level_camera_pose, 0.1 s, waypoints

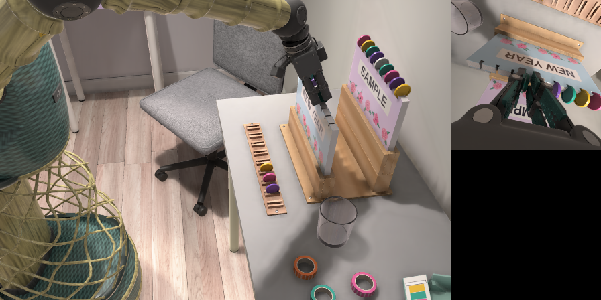R 221 617 892, 42 90 5, -13 0 99, 13. Camera 874, -1 67 74, 100 2 0
R555654473542590505487500599013

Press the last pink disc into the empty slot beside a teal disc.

R551649472542590506487500599013
